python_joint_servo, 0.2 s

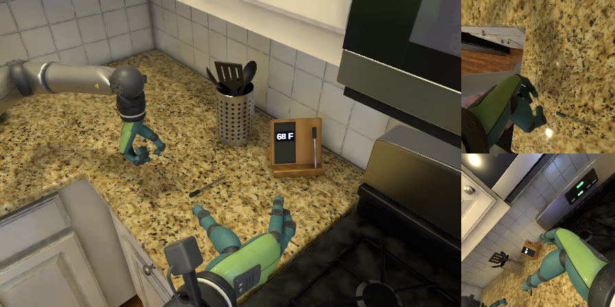R joints 37 45 -16 128 58 -55 99, 523 -118 325, 22 96 -19, 97 -24 -6, 96, tips 15 -12 123, 21 106 124, 4 106 125, -13 107 122, -28 104 102. L joints 71 66 -66 115 -89 96 23, 470 295 111, 52 -33 -79, 75 -27 60, 10, tips 17 -29 106, 18 -65 108, 6 -44 75, -10 -40 66, -21 -39 60. Camera 381 -425 706, 30 71 -64, 92 -39 0
right.servo_j([0.639, 0.781, -0.276, 2.237, 1.014, -0.968, 1.726])
right.gripper.move(0.096)
right.move_thumb(0.015, -0.012, 0.123)
right.move_index(0.021, 0.106, 0.124)
right.move_middle(0.004, 0.106, 0.125)
right.move_ring(-0.013, 0.107, 0.122)
right.move_little(-0.028, 0.104, 0.102)
left.servo_j([1.240, 1.159, -1.154, 2.000, -1.549, 1.681, 0.395])
left.gripper.move(0.010)
left.move_thumb(0.017, -0.029, 0.106)
left.move_index(0.018, -0.065, 0.108)
left.move_middle(0.006, -0.044, 0.075)
left.move_ring(-0.010, -0.040, 0.066)
left.move_little(-0.021, -0.039, 0.060)

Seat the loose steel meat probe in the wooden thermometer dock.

right.servo_j([0.639, 0.782, -0.275, 2.237, 1.016, -0.967, 1.725])
left.servo_j([1.360, 1.024, -1.348, 1.966, -1.611, 1.725, 0.327])
